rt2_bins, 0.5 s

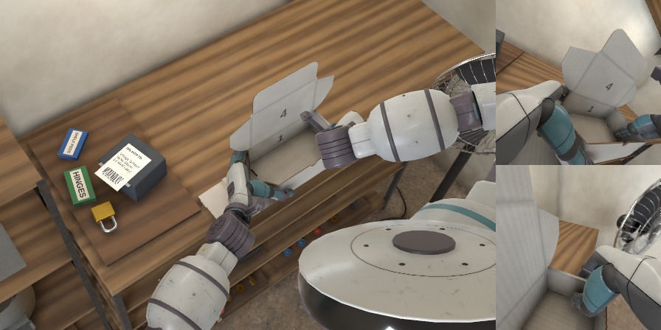R 504 -524 895, 37 -9 -92, -6 -100 7, 5, tips 22 38 152, 29 64 154, 6 64 153. L 534 -326 899, -9 -91 -41, -99 11 -4, 119, tips 20 16 148, 30 -139 145, 6 -133 153. Base. Camera 26 310 2158, 37 -40 -84, -68 -74 5

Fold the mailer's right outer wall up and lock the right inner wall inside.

0 128 129 127 107 128 127 255 128 126 129 128 128 128 128 128 128 128 128 128 128 128 128 3 128 128 128 129 127 128 128 127 128 128 128 128
